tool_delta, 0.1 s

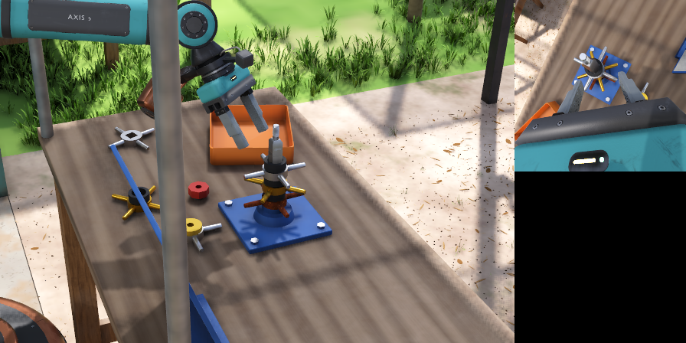R -4 763 1380, 47 84 -27, -49 0 -87, 63. Camera 951, 0 52 85, 100 -1 0

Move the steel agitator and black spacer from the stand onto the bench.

R533486524506501489500
